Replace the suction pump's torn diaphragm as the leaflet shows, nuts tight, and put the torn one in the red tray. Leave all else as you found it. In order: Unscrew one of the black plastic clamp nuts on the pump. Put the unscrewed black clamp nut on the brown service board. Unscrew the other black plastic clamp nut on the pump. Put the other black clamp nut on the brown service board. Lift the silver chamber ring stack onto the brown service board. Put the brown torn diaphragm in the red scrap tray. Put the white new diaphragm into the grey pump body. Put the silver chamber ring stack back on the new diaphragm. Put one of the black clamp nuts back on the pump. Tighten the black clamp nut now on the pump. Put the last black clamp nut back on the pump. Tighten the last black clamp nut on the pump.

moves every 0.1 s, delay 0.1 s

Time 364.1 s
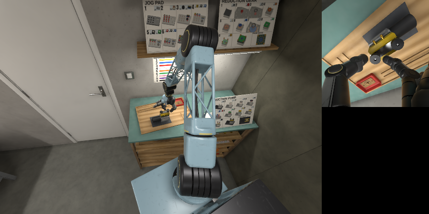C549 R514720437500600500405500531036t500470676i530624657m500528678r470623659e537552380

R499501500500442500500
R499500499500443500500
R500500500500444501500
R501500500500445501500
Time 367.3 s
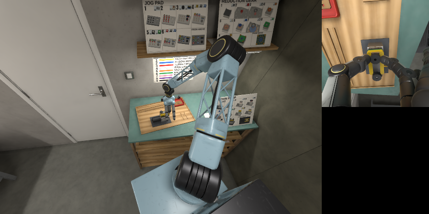C549 R515720437500600500507500400021t500477676i530613666m500521678r470610668e566564381

R500500500500551500500i500492505r500493504
R500499500500552499500i500492505r500499501
R500499500500553499500i500492504r500502499
R500500500500555500500i500495502r500499500
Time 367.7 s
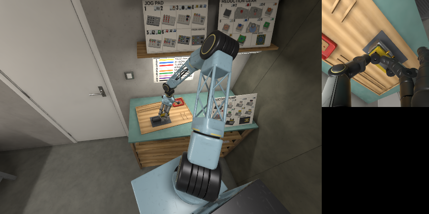C549 R514720437499600500440500420021t500477676i530603673m500521678r470604673e556558381

R500499500500556500500i500497501r500500499
R500500500500557500500i500496501r500501499
R500500500500558499500
R500499500500558499500
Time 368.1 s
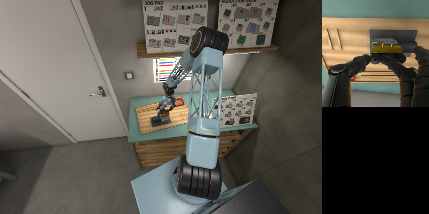C549 R514721437499600500401499486021t500477676i530597675m500521678r470601674e544554381

R500500500500559500500
R500500500500559500500
R500499500500559500500
R500500500499559500500
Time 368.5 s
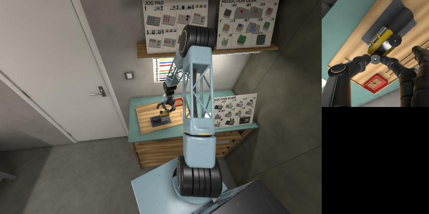C549 R514721437499600501423499564021t500477676i530594676m500521678r470603674e531552380

R500500500499559500500
R500500500500559499500
R500500499500559499500
R500500499500559499500
